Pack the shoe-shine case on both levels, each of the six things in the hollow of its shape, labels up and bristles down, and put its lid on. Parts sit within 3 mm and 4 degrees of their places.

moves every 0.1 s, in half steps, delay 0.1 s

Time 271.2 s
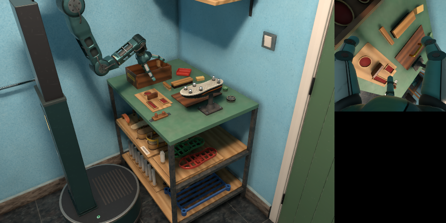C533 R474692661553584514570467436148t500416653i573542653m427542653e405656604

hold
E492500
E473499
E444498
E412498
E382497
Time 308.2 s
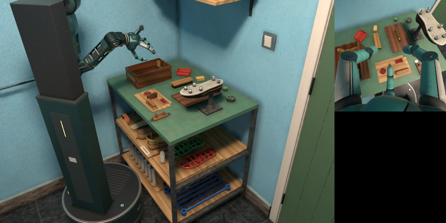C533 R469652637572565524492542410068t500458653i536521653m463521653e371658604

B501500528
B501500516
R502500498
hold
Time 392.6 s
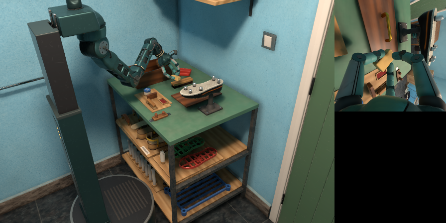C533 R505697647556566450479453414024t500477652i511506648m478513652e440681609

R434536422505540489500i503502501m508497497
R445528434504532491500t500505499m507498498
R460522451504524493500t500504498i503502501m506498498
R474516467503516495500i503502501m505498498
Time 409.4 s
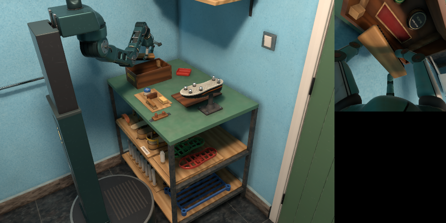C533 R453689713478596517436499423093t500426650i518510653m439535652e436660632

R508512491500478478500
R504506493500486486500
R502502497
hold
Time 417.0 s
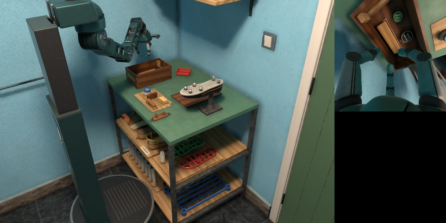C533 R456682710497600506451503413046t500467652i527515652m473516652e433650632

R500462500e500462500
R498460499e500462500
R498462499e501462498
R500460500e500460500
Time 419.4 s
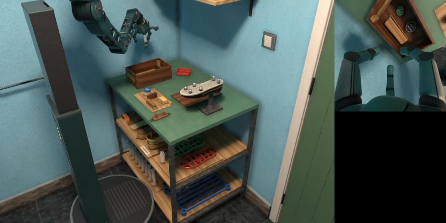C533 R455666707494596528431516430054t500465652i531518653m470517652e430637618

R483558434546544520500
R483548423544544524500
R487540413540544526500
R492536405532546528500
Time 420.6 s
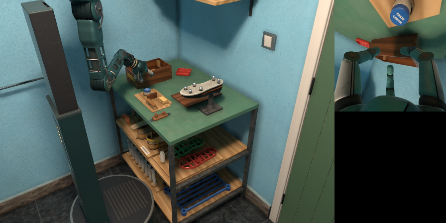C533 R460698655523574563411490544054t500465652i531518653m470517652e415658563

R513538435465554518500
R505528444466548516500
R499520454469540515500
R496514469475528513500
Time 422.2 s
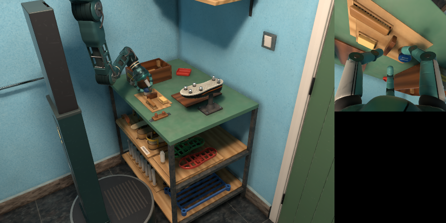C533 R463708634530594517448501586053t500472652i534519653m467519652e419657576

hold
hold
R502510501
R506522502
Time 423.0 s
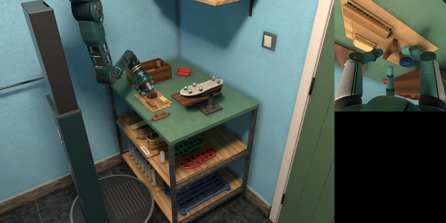C533 R465715635530594516448502586053t500472652i534519653m467519652e419657578

R507524504
R506516502
hold
hold
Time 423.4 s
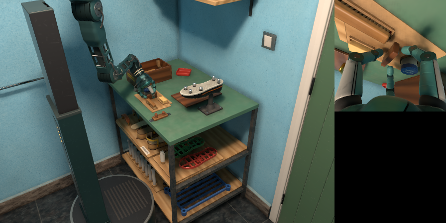C533 R467721636530594516449502586053t500472652i534519653m467519652e420656580

hold
Rt500510503i490494501m510494501
Ri492495502
Rt500512501i491495501m510494500
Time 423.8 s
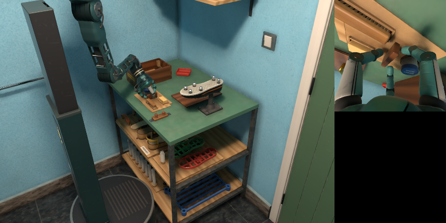C533 R467721636530594516448502586050t500474653i532519653m468519652e420656580

Rt500513498i491495499m507496500
Ri494496498m504498499
Rt500513496i496498499m503498500
Rt500516493i495497498m505497499
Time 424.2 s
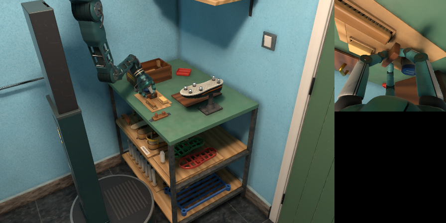C533 R467721636530594516449502586027t500486655i523513654m477513653e420656580

Rt500520490i494496497m507496498
Rt500523487i492495496m509495497
Rt500525484i490494495m511494496
Rt500527482i488493494m512493494
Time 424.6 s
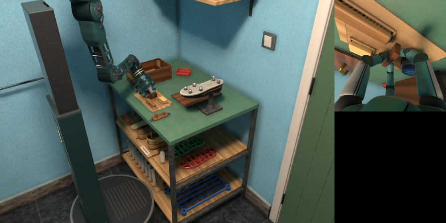C533 R467721636530594516448502586026t500488655i523513653m478513653e420656580

Rt500528481i486492493m514492493
hold
R500496500
R500488500
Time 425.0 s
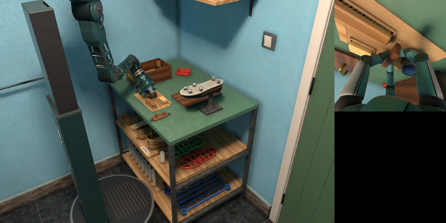C533 R467721636530594516448502586025t500489654i522513652m478513653e420656580

R500474500
R500460500
R501442498500496500500
R504432498501494498500
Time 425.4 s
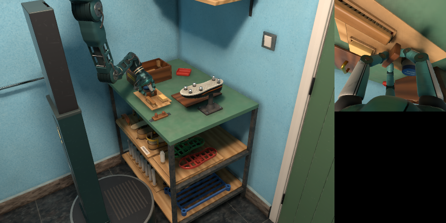C533 R467717636530594516448502586025t500489654i522513652m478513653e420657580

R507428497501488498500
R509430501500482500500
R509438504500476500500
R508448510500470500500
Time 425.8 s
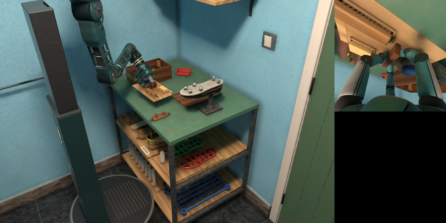C533 R468702636528594519441502581025t500489654i522513652m478513653e420657578

R504454517500466500500
R498456525501464498500
R492458535501464498500
R484460544501464498500
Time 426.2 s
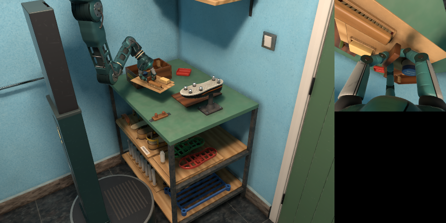C533 R469692640523594525423501564025t500489654i522513652m478513653e420657577

R475462553500464500500
R469466559500464500500
R467470567500462500500
R463478569500462500500
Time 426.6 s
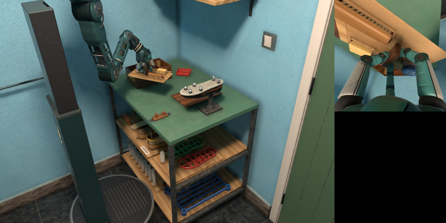C533 R464684651515594530409502541025t500489654i522513652m478513653e421656583

R461486572503464499500
R462492573503464499500
R465500570500462500500
R467506569500462500500
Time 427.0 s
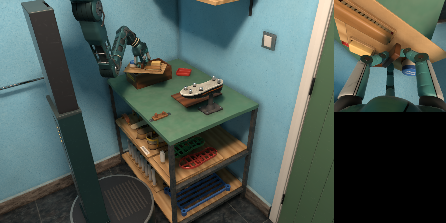C533 R455681666507594533401502514025t500489654i522513652m478513653e421654591

R472510565502464501500
R477512561503464502500
R481512555503464502500
R486512551503464502500
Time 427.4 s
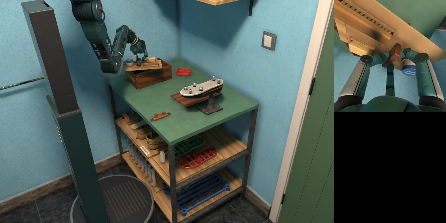C533 R449683681497594534401501487025t500489654i522513652m478513653e421651597

R492510545503464502500
R496510540505466503500
R497506534505472503500
R498506525503478502500
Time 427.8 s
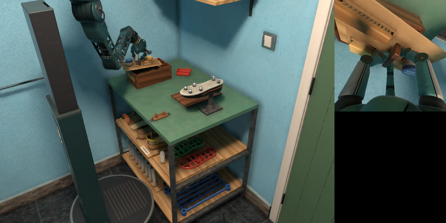C533 R446686691486593533408500461025t500489654i522513652m478513653e424648602

R499502516503484502500
R499502509502490501500
R500500504502496501500
hold
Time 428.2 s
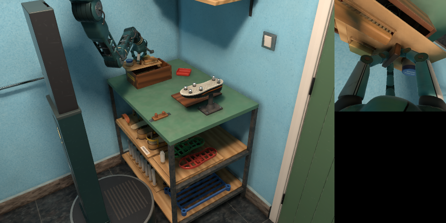C533 R445687695480593532414499449025t500489654i522513652m478513653e425647605

R500498500
hold
hold
hold
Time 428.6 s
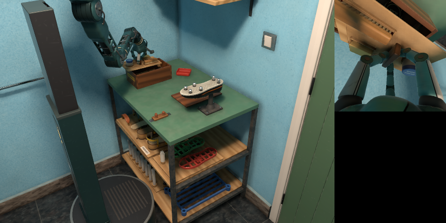C533 R445688696480592533414499449025t500489654i522513652m478513653e426647605

hold
hold
hold
hold
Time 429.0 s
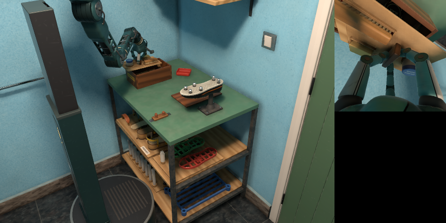C533 R445687696480592533414499449025t500489654i522513652m478513653e426647605

hold
R501496498
hold
hold
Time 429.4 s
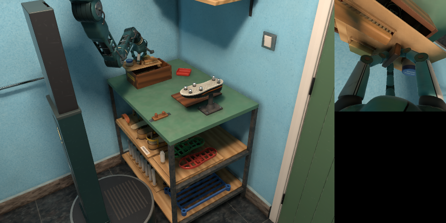C533 R445687696480592533414499449025t500489654i522513652m478513653e426647605

hold
R513504506
R528510516
R543518525
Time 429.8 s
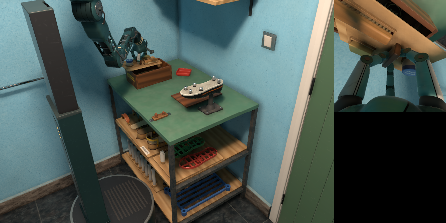C533 R446688696480592533414499449025t500489654i522513652m478513653e426646605

R550522530
R541520522
R524516511
R509512504
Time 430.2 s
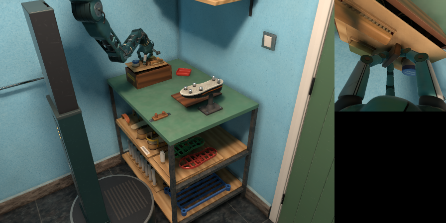C533 R455692702479592532414499449025t500489654i522513652m478513653e431642611

R503508499
R501504498
R502504497
R504504498
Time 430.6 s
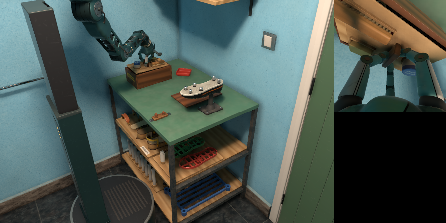C533 R457695702480592533414499449025t500489654i522513652m478513653e432641612

R504506498
R503504499
R500504500
R499504502
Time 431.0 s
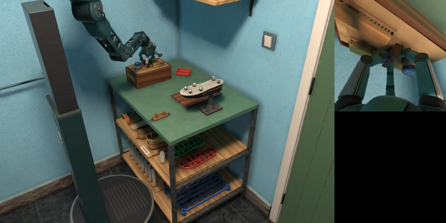C533 R457696702480592533414499449025t500489654i522513652m478513653e432641612

R497506501499500497500
R497514501499500494500
R497526498
R498534499499500494500
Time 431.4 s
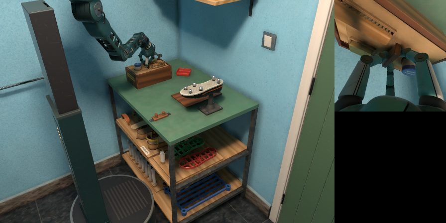C533 R457699702481593532414500449025t500489654i522513652m478513653e431641612

R498538499
R497534501499500497500
R498530499499500497500
R500520500
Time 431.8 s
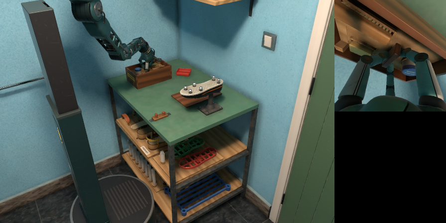C533 R457707702484594531414502449025t500489654i522513652m478513653e431640613

R500512500
hold
hold
R499500497
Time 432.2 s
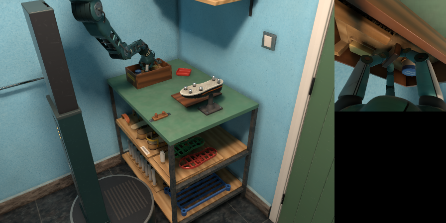C533 R457710702485594531414503449025t500489654i522513652m478513653e431639615

hold
hold
Rt500490498i510506500m490506500
Ri509505499m491505499
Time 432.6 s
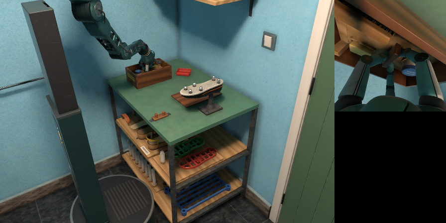C533 R457710702485594531414503449025t500489654i522513652m478513653e431640614

Rt500490498i509505499m491505499
R500500500t500488498i508504499m492504499
Rt500491501i503502501m499501501
Rt500495502i502501502m502499501
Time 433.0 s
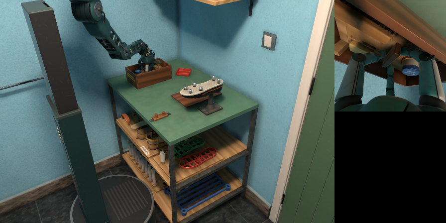C533 R457710703485594531414503449045t500477651i530517651m469518651e431639614

Ri498499503
Rt500501501i495497503
Ri494496502
Ri494497500
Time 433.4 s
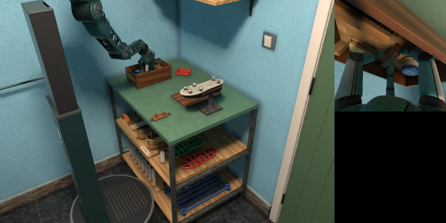C533 R457710702485594531414503449047t500472653i529517653m471517652e431639614

Ri496498498
Ri501501497
Ri507504497
hold
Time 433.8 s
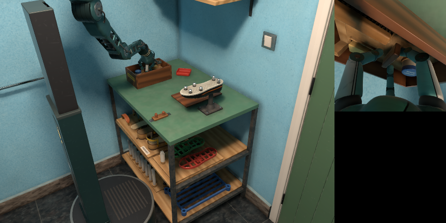C533 R457710702485594531414503449043t500472653i525514653m471517652e431640614

R501496498t500493500i504502501m499500500
R502490497t500491500i504502502m497502500
R504474491i504502502
R507456485i504502501
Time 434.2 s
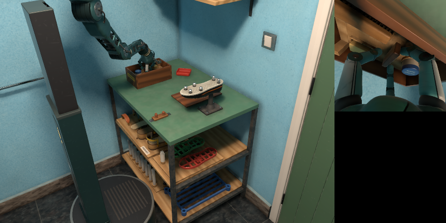C533 R457709702485594531414503449051t500467653i530517652m470517652e431640614

R509440487501504503500i501501500
R506428490502510511500
R504424500504518519500
R504428512505530529500
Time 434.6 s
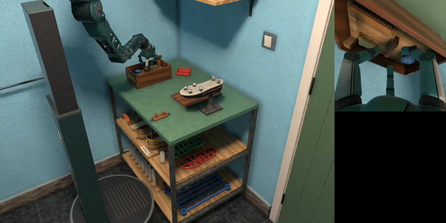C533 R458697700483593533412501452057t500463653i533519653m468518652e431643610

R505432522507540538500
R506436528511548543500
R509438530511552545500
R513438528508552546500
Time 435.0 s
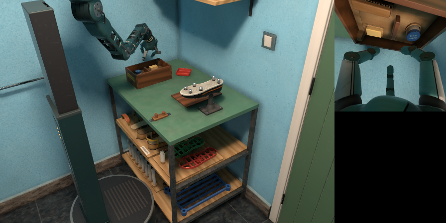C533 R459682704471585545405479478057t500463653i533519653m468519652e435639613

R519438526510552544500
R524438525510554544500
R529438521508556543500
R536438518508556543500
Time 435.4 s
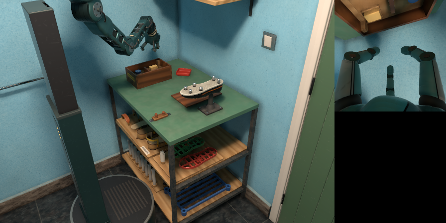C533 R462668710466570563415448512057t500463653i533519653m468519652e440634617

R538442515509556541500
R543444511507558540500
R546448506507558540500
R552450500507558540500
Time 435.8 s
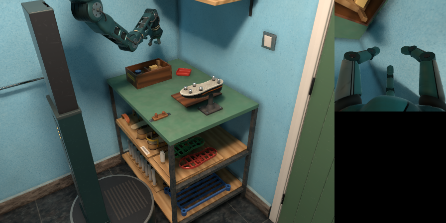C533 R470655714478557579447425539057t500463653i533519653m468519652e445630620

R554456494506558539500
R557460489506558539500
R556464484506558539500
R557470477504560538500
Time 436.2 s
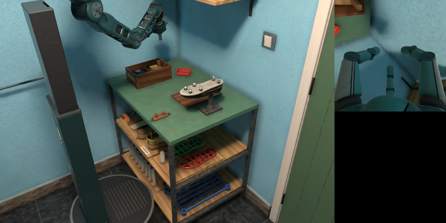C533 R483645714499549587491413549057t500463653i533519653m468519652e450627620

R556476472504560538500
R555482466507560538500
R551488461507558538500
R549492458506558539500
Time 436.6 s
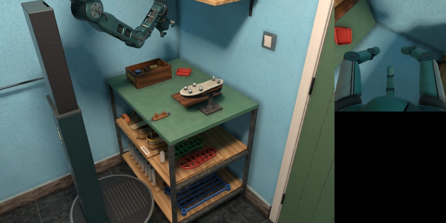C533 R495640708523549584536416540057t500463653i533519653m468519652e454626618

R544496454505558541500
R540502449505558541500
R536508447506558542500
R529514447509556541500
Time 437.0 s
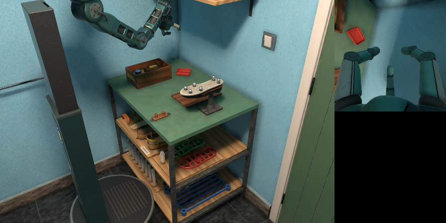C533 R506639698542557571571431513057t500463653i533519653m468519652e457627615

R520516446508556543500
R513518447510554544500
R507522448511554545500
R502524449512552548500
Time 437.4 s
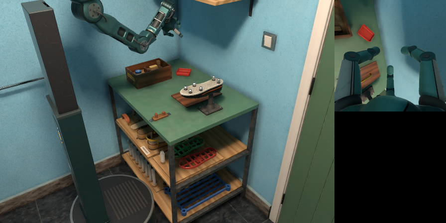C533 R511643686548568556587458476057t500463653i533519653m468519652e459630609

R494522453511548545500
R492520461510540540500
R491516470510530533500
R491512480506522523500
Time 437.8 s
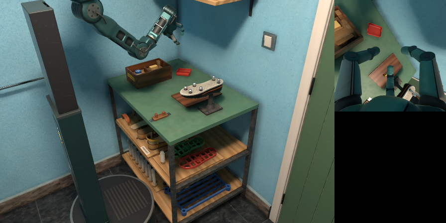C533 R510648676541579545582489444057t500463653i533519653m468519652e458635602

R495506490504512512500
hold
R501500498500502500500
R500500500
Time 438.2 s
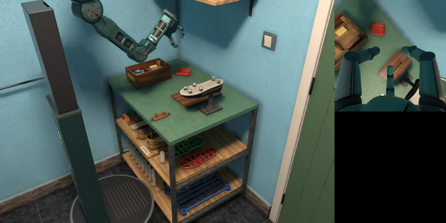C533 R508649673537582544576501435057t500463653i533519653m468519652e458637600

hold
R500502500
R500510500e502508501
R500520500e502518501
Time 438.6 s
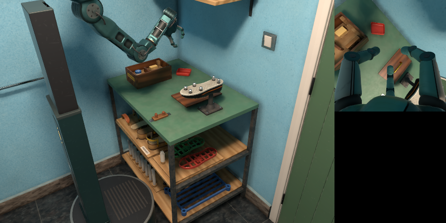C533 R508649673537582544576500434057t500463653i533519653m468519652e458637600

R500528500e502530501
R500536500e502538501
R500546500e500544500
R500554500e499546497
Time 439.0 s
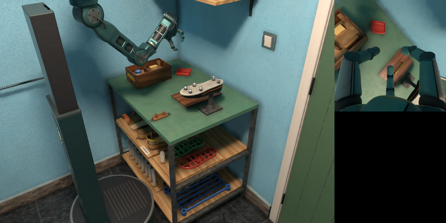C533 R508656673537582544576500435057t500463653i533519653m468519652e458643600

R500552500e499544497
R500544500e500542500
R500540500e502540501
R500542500e500542500
